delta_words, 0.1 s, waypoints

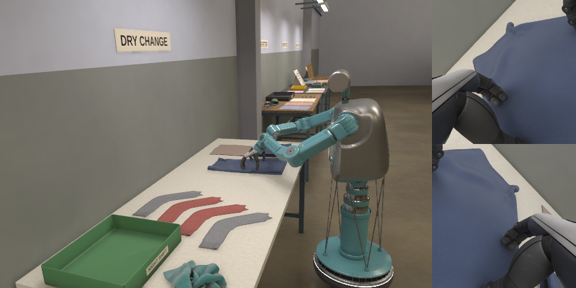R 251 713 2191, 0 100 0, -94 0 35, 69, tips 15 5 125, 21 89 125, 4 89 125. L 185 714 2014, 0 100 0, 93 0 -36, 69, tips 15 -5 124, 21 -88 126, 4 -89 125. Base. Camera 1539, -1 26 96, 100 5 0

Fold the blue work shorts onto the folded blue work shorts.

R right 1 down 3 near 1 close 1t500500500i500500500m500500500 L down 2 close 1t500500500i500500500m500500500 B500500500
